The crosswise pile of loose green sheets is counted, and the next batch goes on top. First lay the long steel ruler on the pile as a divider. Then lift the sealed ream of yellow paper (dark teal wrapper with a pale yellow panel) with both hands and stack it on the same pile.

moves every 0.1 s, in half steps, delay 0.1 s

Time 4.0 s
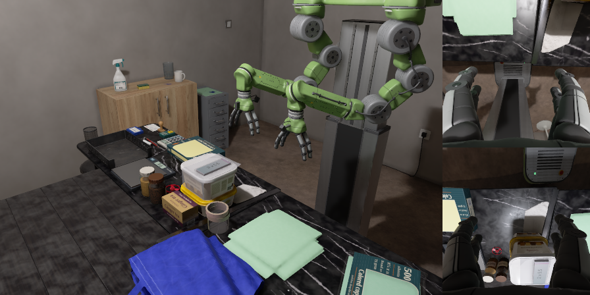C525 R524651619500600500564500423126t518426647i518574647m482574647r482426647e596608638 L572656568500600500436500577126t518574647i518426647m482426647r482574647e648609562

R503498501 L503500501
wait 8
R500500500 Lt500499500i500501500m500501500r500499500
R493498507500502500500 L499500503t500494500i500506500m500506500r500494500
R481496515500504500500 L498502504t500488500i500512500m500512500r500488500
R464492529501506497500 L496504508t500489500i500512500m500512500r500488500
R446486542501510497500 L495506513500502500500t500491500i500511500m500511500r500489500
R428482558501514497500 L491510518t500494500i500511500m500511500r500489500
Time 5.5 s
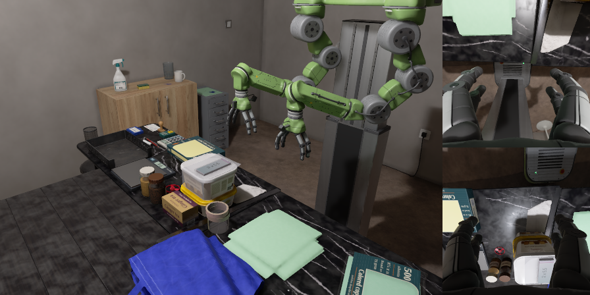C525 R520650623501600500562499422126t518426647i518574647m482574647r482426647e592607637 L572657569500600500436500577110t518563647i518437647m482437647r482563647e647609562

R416476569501516497500 L489512522500502500500t500495500i500511500m500511500r500489500
R412470577503520498500e411464507 L486514526500504500500t500495500i500511500m500511500r500489500
R414466580503522498500e409458516 L485516527t500493500i500511498m500511498r500489498
R416460583503522501500e408462524 L485516527500504500500t500492499i500511493m500511493r500489493
R418458582501522502500e411464529 L486516526t500491500i500512488m500512488r500488488
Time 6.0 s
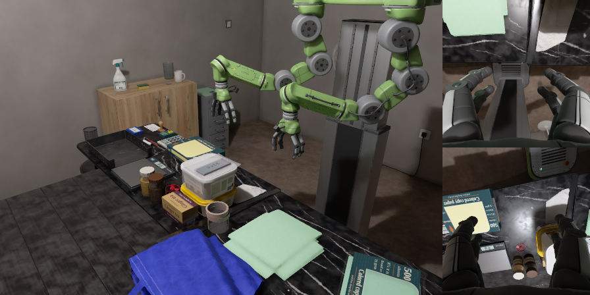C525 R496643643505600500547498412126t518426647i518574647m482574647r482426647e565598639 L568661575501600500438501578082t518553647i518455646m482455646r482545646e642611563

R421456583502524503500 L486516529501504502500t500491498i500512486m500512486r500488486
R421452583502526503500 L486516529501504502500t500491494i500504493m500504493r500496493
R423454582502524506500 L486516529t500491491i500504495m500504495r500496495
R425456578502524506500 L486516529501504502500t500491488i500502498m500502498r500498498
R429460573502522506500 L486514526t500490493i500503499m500503499r500497499
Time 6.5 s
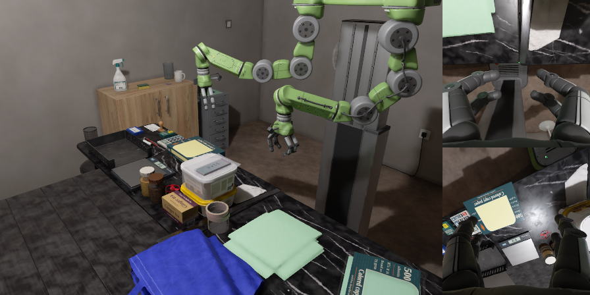C525 R476633663504600500529498404126t518426647i518574647m482574647r482426647e546589647 L563665582501600500440501580056t518539641i518467633m482467633r482533633e638612565

R435464564503520508500 L489512522t500491500i500510496m500510496r500490496
R463478538502512506500 L495506513500502500500t500502501i500501499m500501499r500499499
R489490512 Lt500501496
Lt500500495i500498501m500498501r500502501
Lt500495498i500507498m500507498r500493498
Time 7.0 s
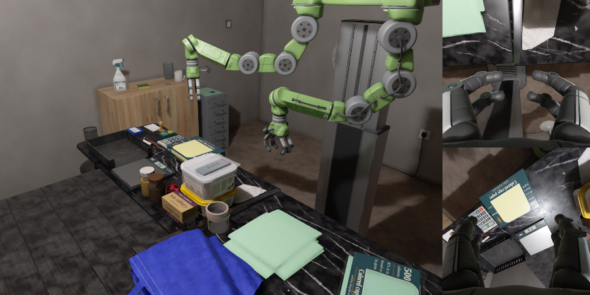C525 R462626676501600500516500401126t518426647i518574647m482574647r482426647e534582654 L560668587501600500442501582044t518532635i518472630m482472630r482528630e634612567

Lt500501500i500499500m500499500r500501500
L503500501t500500499i500497501m500497501r500503501
hold
R504498499
hold
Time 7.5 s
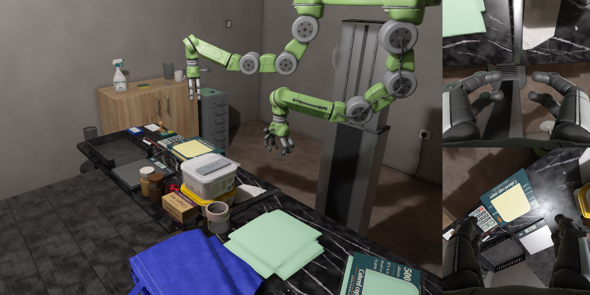C525 R462626676501600500516500401126t518426647i518574647m482574647r482426647e534582654 L560668587500600500442500582043t518530631i518471631m482471631r482529631e635612567

hold
hold
R503500498 L502502499
R502510499e498510501 L502510499e498510501
R503522501e498522501 L503522501e498524501
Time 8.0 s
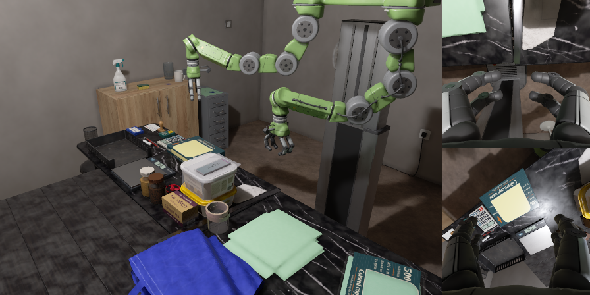C525 R463626676500600500516500401126t518426647i518574647m482574647r482426647e534582654 L560668587500600500442500582044t518530631i518470631m482470631r482530631e635612567

R503534501e498534501 L503534501e500536500
R503542501e498542501 L503542501e498540501
R504548499e500546500 L503548501e500544500
R504546499e500546500 L503548501e500546500
R504544499e498546501 L502546499e500546500
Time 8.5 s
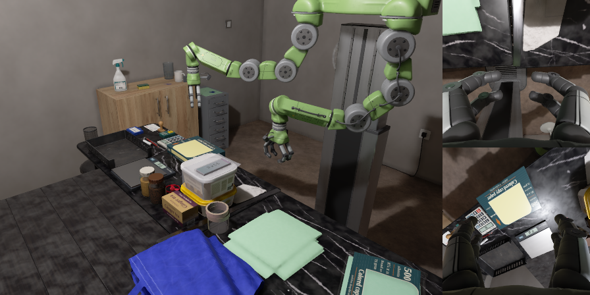C525 R462638676501600500516500401126t518426647i518574647m482574647r482426647e534594654 L560679587500600500442500581044t518530631i518470631m482470631r482530631e635624567

R503544501e498548501 L502546499e500546500
R503542501e498546501 L503544501e500546500
R502540499e498544501 L503542501e500544500
R503540498e498542501 L503542501e500542500
R504540499e500542500 L503542498e500542500
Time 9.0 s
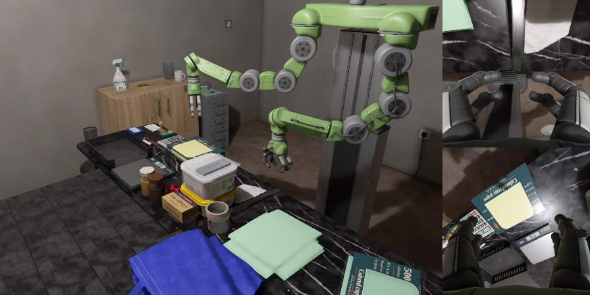C525 R462649676500600500516500401126t518426647i518574647m482574647r482426647e534604654 L560690587500600500442500581044t518530631i518470631m482470631r482530631e635634567

R503538501e498542501 L502540499e498542501
R503540501e498542501 L503540501e498542501
R503540501e498542501 L503542501e498542501
R504538499e500542500 L503540501e500542500
R503538498e500542500 L502540499e498542501
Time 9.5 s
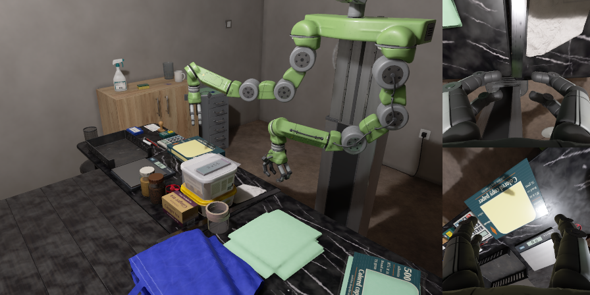C525 R462661676501600500516500401126t518426647i518574647m482574647r482426647e534618654 L560703587500600500442500582044t518530631i518470631m482470631r482530631e635647567

R502538499e498540501 L502538499e498542501
R503532501e498536501 L502532499e498540501
R503520501e498528501 L503520501e498530501
L503508501
hold
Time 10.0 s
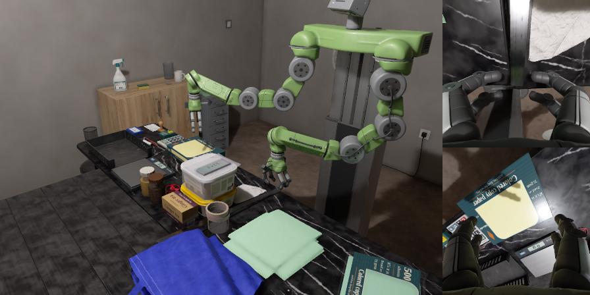C525 R462670676500600500516500401126t518426647i518574647m482574647r482426647e534626654 L560711587500600500442500582044t518530631i518470631m482470631r482530631e635656567

R504498499
hold
hold
L502506499
L501514497
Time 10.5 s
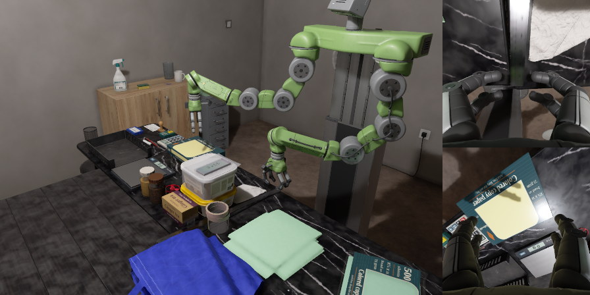C525 R463670676501600500516500401126t518426647i518574647m482574647r482426647e534626654 L560711587500600500442500582044t518530631i518470631m482470631r482530631e634656567

L501524497
L499528498
L502528499
L502524499
L502520499
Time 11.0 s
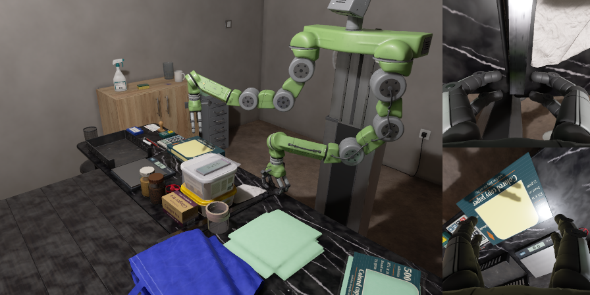C525 R462670676501600500516500401126t518426647i518574647m482574647r482426647e534626654 L560719587501600500442501582044t518530631i518470631m482470631r482530631e634658567

L502514499
hold
hold
hold
Lt500496500i500503500m500503500r500498500
L504506499t500494500i500505500m500505500r500495500
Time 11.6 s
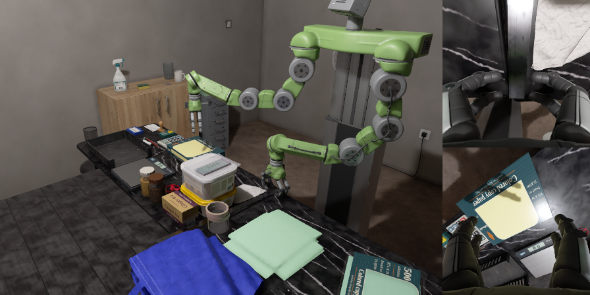C525 R463670676500600500516500401126t518426647i518574647m482574647r482426647e534626654 L560720586500600500442500581044t518530631i518470630m482470630r482530630e634658567

hold
Li500505500m500505500r500496500
Li500504501m500504501r500496501
Li500504501m500504501r500496501
Lt500498501i500504501m500504501r500496501
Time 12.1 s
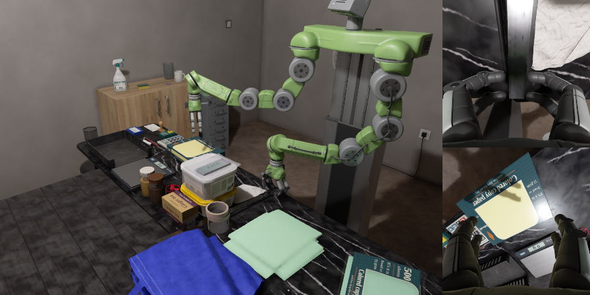C525 R463670676500600500516500401126t518426647i518574647m482574647r482426647e534626654 L560720587500600500442500581031t518524630i518476630m482476630r482524630e634658567

Lt500497500i500505500m500505500r500496500
Lt500497500i500505500m500505500r500495500
Lt500497500i500505500m500505500r500495500
Lt500497501i500504501m500504501
Lt500497500i500499500m500499500r500500501
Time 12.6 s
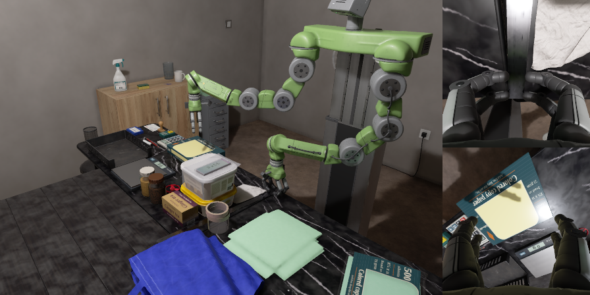C525 R463670676501600500516500401126t518426647i518574647m482574647r482426647e534626654 L560720587500600500442500581022t518520630i518482630m482482630r482519630e634658567

Lt500500499i500502499m500502499r500498499
Lt500498498i500505497m500505497r500495497
Li500506498m500506498r500495498
L506502501
L511498502
L527496508r500494498
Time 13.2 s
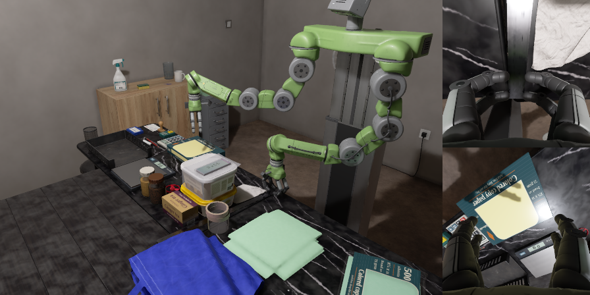C525 R462670676501600500516500401126t518426647i518574647m482574647r482426647e534626654 L560720587500600500442500581022t518520630i518482630m482482630r482520630e635658567

L545494516500502500500
L565494524501504502500
L578496526501504502500
L585496529500504500500
L586498531499504498500
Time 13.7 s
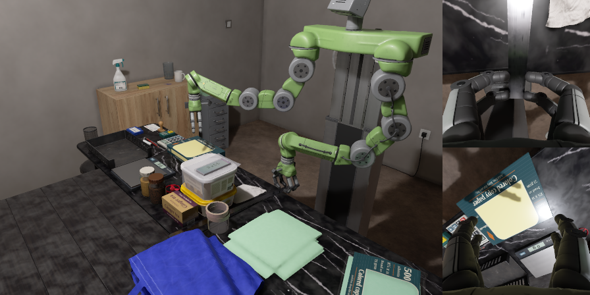C525 R463670676501600500516500401126t518426647i518574647m482574647r482426647e534626654 L575719592499600500444500583022t518520630i518482631m482482631r482520631e646659565

L585500532500504500500
L585500532502504499500
L585500529502504499500
L578500526500504500500
L562502520499504498500
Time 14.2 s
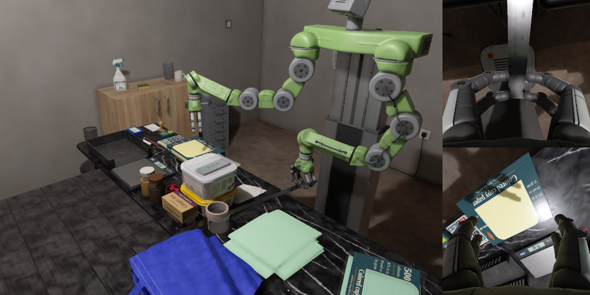C525 R462670676501600500516500401126t518426647i518574647m482574647r482426647e534626654 L597719600499600500447500585022t518520630i518482631m482482631r482520631e660660558

L542504515t500498499i500504498m500504498r500495498
L522504507502502499500t500499499i500501499m500501499r500498499
Lt500501500i500499500m500499500r500501500
L503500501t500502500m500498500r500502500
Lt500503500i500498500m500497500r500503500
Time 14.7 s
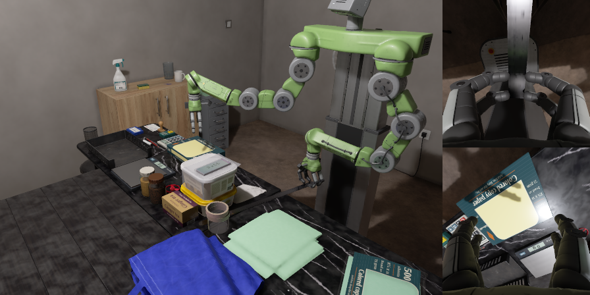C525 R462670676501600500516500401126t518426647i518574647m482574647r482426647e534626654 L605720603500600500449500586023t518520630i518482631m482482630r482520631e664659554

Lt500503500i500497500m500497500r500503500
Lt500506500i500492500m500493500r500506500
Lt500509500i500489500m500489500r500509500
Lt500507501m500491500
Li500494500
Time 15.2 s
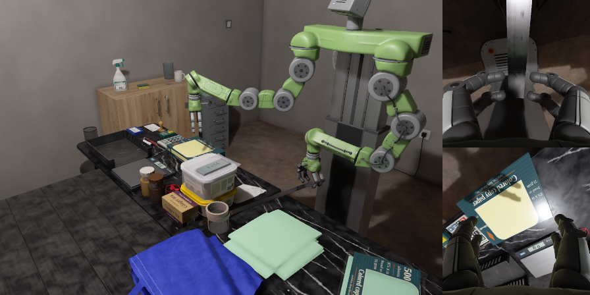C525 R463670676501600500516500401126t518426647i518574647m482574647r482426647e534626654 L605720603500600500449500586040t518529630i518473631m482473631r482528631e664659554

L502498499
L502492499
L499484498
L487478492
L470474481
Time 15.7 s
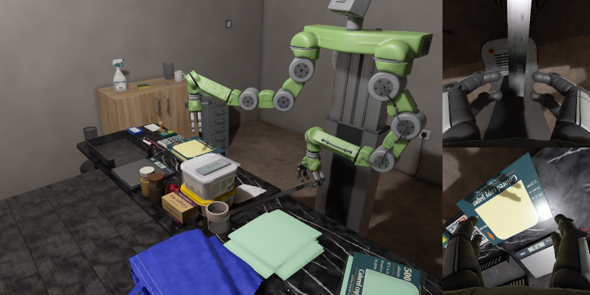C525 R463670676501600500516500401126t518426647i518574647m482574647r482426647e534626654 L604717603500600500449500586046t518531631i518469631m482469631r482531631e664659554

L446480467
L424488455
L414494448
L410494445
L408496444
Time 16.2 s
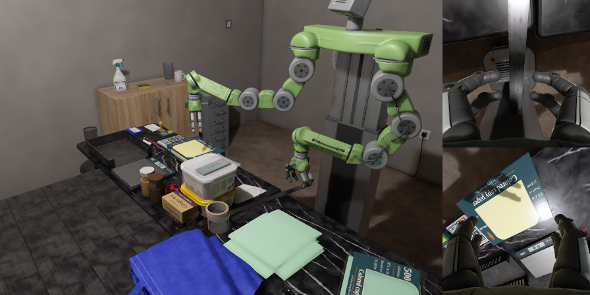C525 R462670676500600500516500401126t518426647i518574647m482574647r482426647e534626654 L586714592500600501449500586046t518531631i518469631m482469631r482531631e657658560

L408496444
L407496445
L407496445
L407496445
L410496445
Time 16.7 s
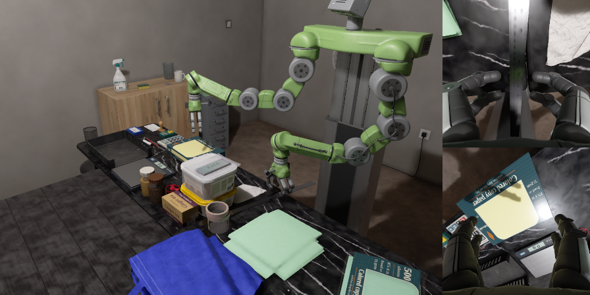C525 R462670676500600500516500401126t518426647i518574647m482574647r482426647e534626654 L561713577501600501449500586046t518531631i518469631m482469631r482531631e638656564

L415494449
L425496454
L455496473
hold
L503498501
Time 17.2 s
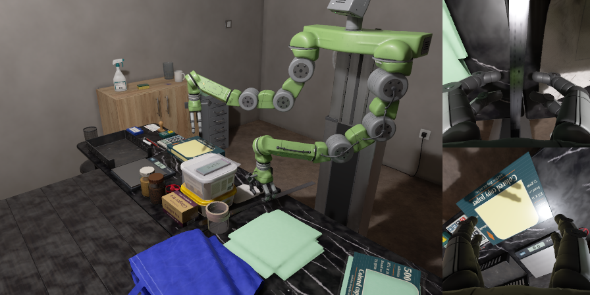C525 R462670676501600500516500401126t518426647i518574647m482574647r482426647e534626654 L542712566501600500449500586046t518531631i518469631m482469631r482531631e620652563

hold
hold
hold
hold
L503498501
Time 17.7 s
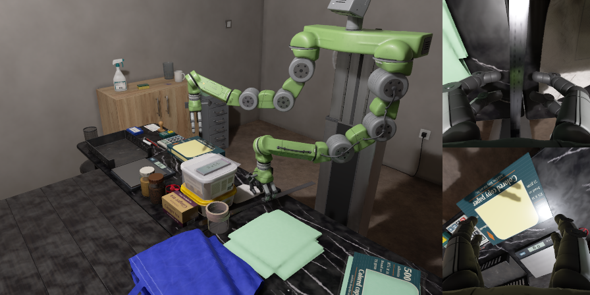C525 R462670676501600500516500401126t518426647i518574647m482574647r482426647e534626654 L543712566500600500449500586046t518531631i518469631m482469631r482531631e620652563

hold
hold
hold
hold
L503504501i500502499m500502499r500498499
L503512498t500498499i500505498m500505498r500495498
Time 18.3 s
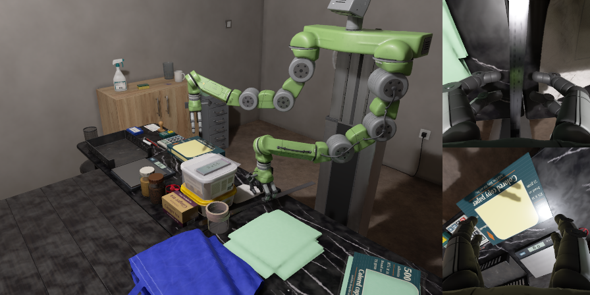C525 R462670676501600500516500401126t518426647i518574647m482574647r482426647e534626654 L543712566500600500449500586046t518531631i518469631m482469631r482531631e620652563

L503520498t500501500i500501500m500501500r500499500
L503526498t500498499i500504499m500503499r500496499
L503524501t500499500i500498501m500498501r500502501
L503520501t500499500
L503516501
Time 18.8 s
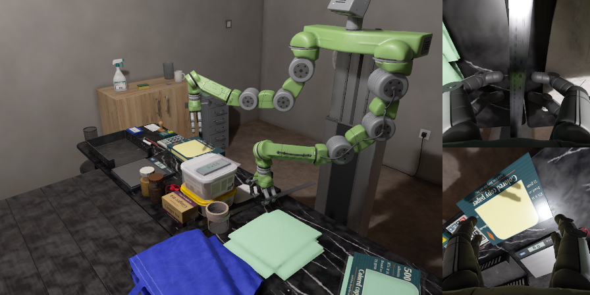C525 R462670676501600500516500401126t518426647i518574647m482574647r482426647e534626654 L543719566500600500449500586042t518530630i518471630m482471630r482529630e620653563

L503514501
hold
hold
hold
Lt500496500i500502501m500502501r500498501
Lt500494500i500504501m500504501r500496501
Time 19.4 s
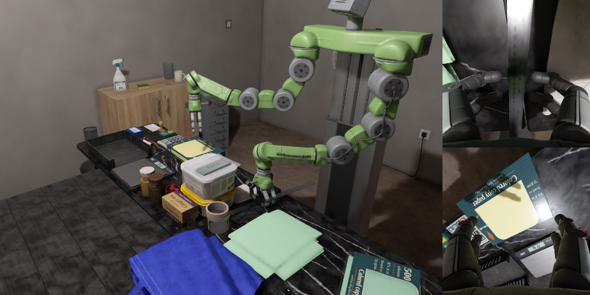C525 R463670676500600500516500401126t518426647i518574647m482574647r482426647e534626654 L543720566500600500449500586043t518530630i518471630m482471630r482529630e620654563

hold
Li500505500m500505500r500495500
Li500505500m500505500r500495500
Lt500499500i500505500r500495500
Lt500498500i500504500m500504500r500496500
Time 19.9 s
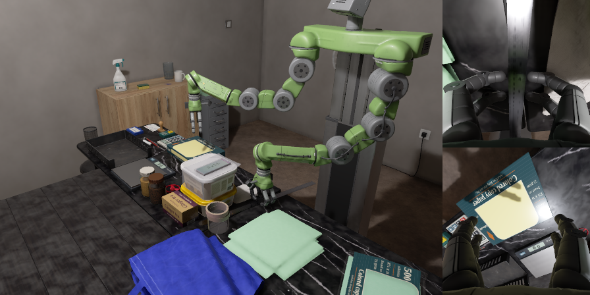C525 R463670676500600500516500401126t518426647i518574647m482574647r482426647e534626654 L543720566500600500449500586031t518524630i518477630m482477630r482523630e620654563

Lt500497501i500504501m500504501r500496501
Li500504501m500504501r500496501
Lt500497501i500504501m500504501r500496501
Lt500496500i500505500m500505500r500501500
Lt500496500i500500499m500499500r500501500
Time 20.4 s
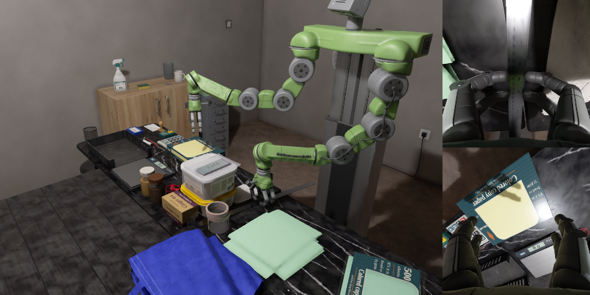C525 R463670676500600500516500401126t518426647i518574647m482574647r482426647e534626654 L543720566499600500449500586022t518520631i518482631m482482631r482520631e620654563

Lt500500499i500501499m500501499r500499499
Lt500498498i500504498m500504498r500495498
Li500507498m500506498r500493498
L504498499t500497499r500494498
L504490499i500506498
L504484499
L502478499
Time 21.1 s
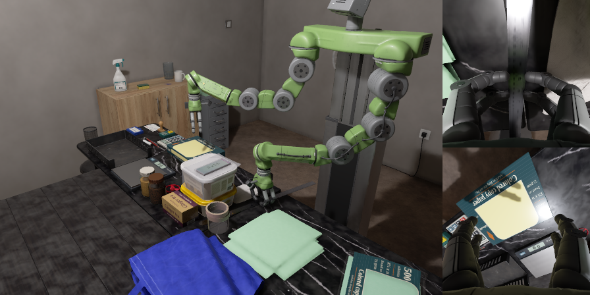C525 R462670676501600500516500401126t518426647i518574647m482574647r482426647e534626654 L543719566500600500449500586022t518520631i518482631m482482631r482520631e620654563

L502480499
L500480500
L503486501
hold
hold
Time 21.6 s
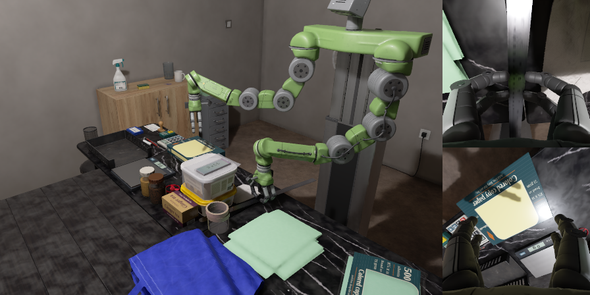C525 R462670676501600500516500401126t518426647i518574647m482574647r482426647e534626654 L543715566500600500449500586022t518520631i518482631m482482631r482520631e621653563

hold
L510498500500502500500
L520496501500504500500
L536494502500506500500
L550494502500508500500
L562494499500512500500
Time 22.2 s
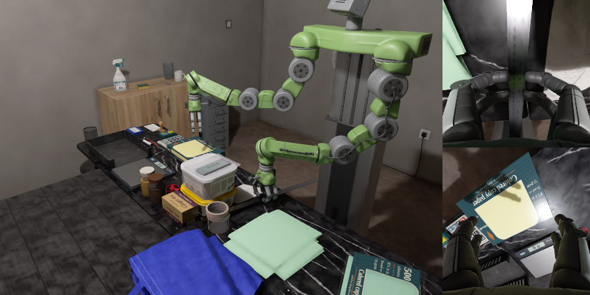C525 R462670676501600500516500401126t518426647i518574647m482574647r482426647e534626654 L548715567500600500452500588022t518520631i518482631m482482631r482520631e627654563

L569494494500514500500
L570494486500516500500
L569494477499518498500
L566496469499520498500
L566494465501520497500
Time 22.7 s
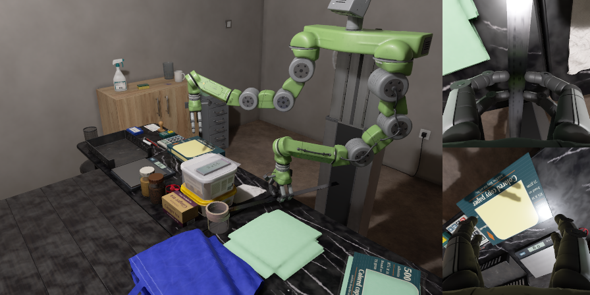C525 R463670676501600500516500401126t518426647i518574647m482574647r482426647e534626654 L564713564499600500464500593022t518520631i518482631m482482631r482520631e641656561

L565490463502514499500
L566482458500506500500
L566474455499498498500
L561468454499488498500
L542470452499480498500
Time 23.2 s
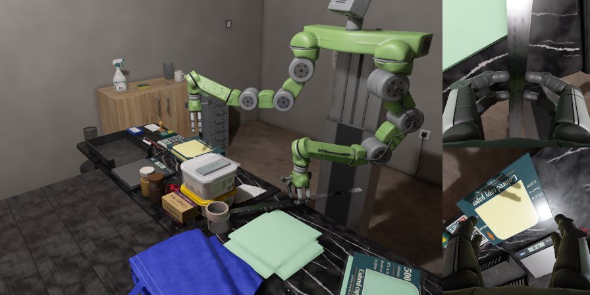C525 R463670676501600500516500401126t518426647i518574647m482574647r482426647e534626654 L583709552500600501472499596022t518520631i518482631m482482631r482520631e660654562

L522476451499474498500
L495484450499470498500
L476490451499466498500
L460494452500464500500
L456496453498462501500
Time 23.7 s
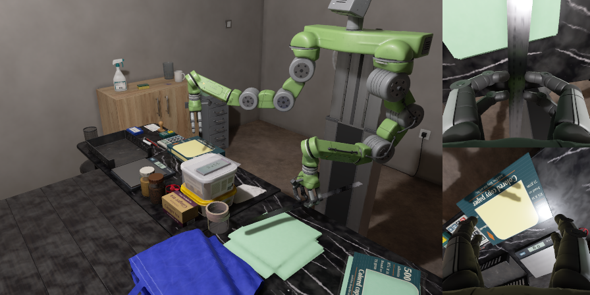C525 R463670676501600500516500401126t518426647i518574647m482574647r482426647e534626654 L584704541500600500451500587022t518520631i518482631m482482631r482520631e657653562

L456496453498462501500
L456496453498462501500
L453496452500462500500
L454496454500462500500
L456496453498462501500
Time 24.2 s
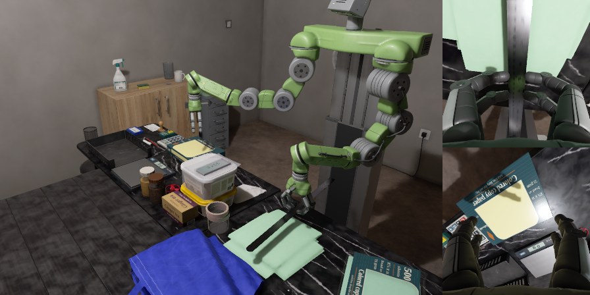C525 R463670676500600500516500401126t518426647i518574647m482574647r482426647e534626654 L570704526501600501421500561022t518520631i518482631m482482631r482520631e639653554

L454496454498464501500
L453494452498464501500
L455494451498462501500
L457498452499464503500
L461504454499468503500
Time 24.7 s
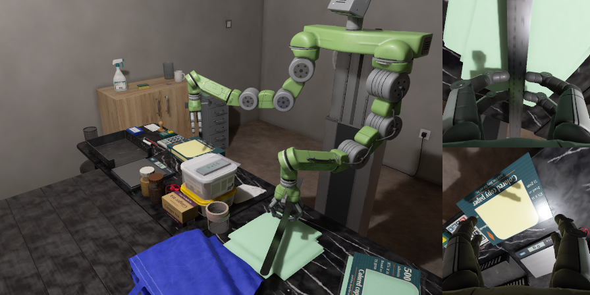C525 R462670676500600500516500401126t518426647i518574647m482574647r482426647e534626654 L559703515501600500406501534022t518520631i518482631m482482631r482520631e627651548

L469514454498472501500
L477522453498476501500
L486528461499484503500
L494532470499490503500
L499532481
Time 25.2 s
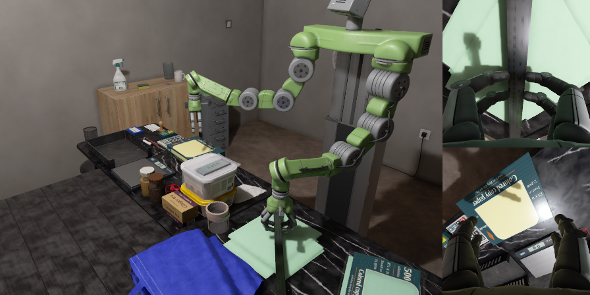C525 R462670676500600500516500401126t518426647i518574647m482574647r482426647e534626654 L550709502500600500400500509022t518520631i518482631m482482631r482520631e617649539

L500530490498498501500
L502526496
L502520499t500498499i500504498m500504498r500495498
L503510501t500499499i500502499m500501499r500498499
Lt500501500i500499500m500499500r500501500
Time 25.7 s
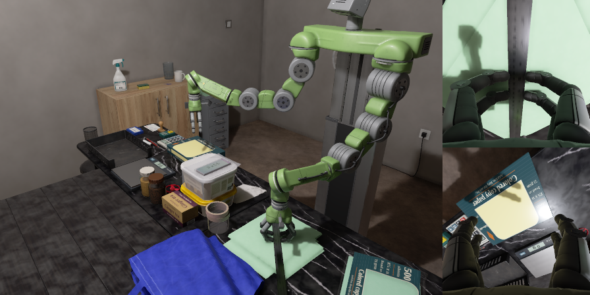C525 R462670676501600500516500401126t518426647i518574647m482574647r482426647e534626654 L550716500500600500400500507022t518520631i518482631m482482631r482520631e617650539

Lt500502500i500498500m500498500r500502500
Lt500503500i500497500m500497500r500503500
L503500501t500507500i500491500m500492500r500508500
Lt500510500i500488500m500489500r500510500
Lt500508500i500490500
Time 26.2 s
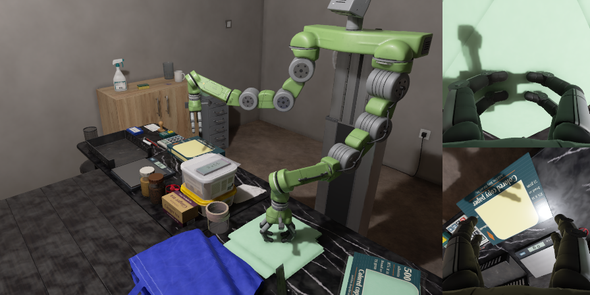C525 R463670676501600500516500401126t518426647i518574647m482574647r482426647e534626654 L550717500500600500400500507032t518525631i518477631m482477631r482524631e617651539

Lm500494500
hold
hold
L503492501
L503482501
